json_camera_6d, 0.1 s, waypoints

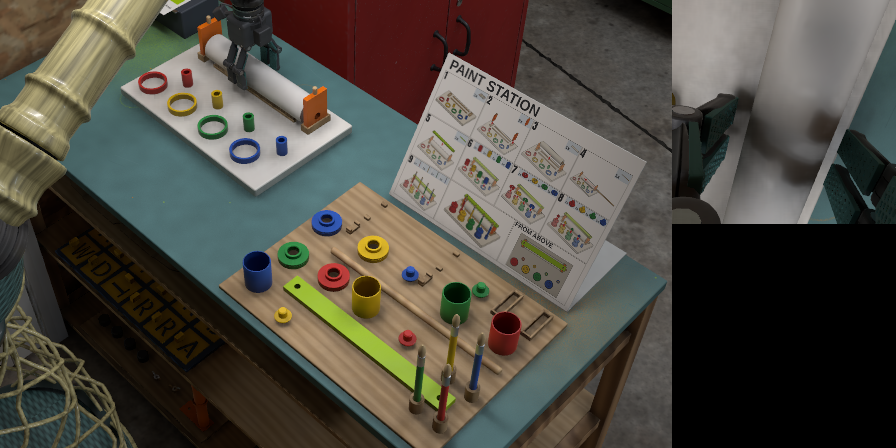R -175 -327 2138, 1 68 73, 71 -52 47, 80. Base. Camera 1407, 0 -68 -73
{"arm": {"position": [-0.175, -0.327, 2.138], "rotation": [-0.699, -0.519, 0.492, 0.715, -0.519, 0.468], "gripper": 0.080}, "base": [0.000, 0.000, 0.000]}

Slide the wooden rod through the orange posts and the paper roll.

{"arm": {"position": [-0.175, -0.348, 2.116], "rotation": [-0.699, -0.521, 0.489, 0.715, -0.520, 0.467], "gripper": 0.080}, "base": [0.000, 0.000, 0.000]}
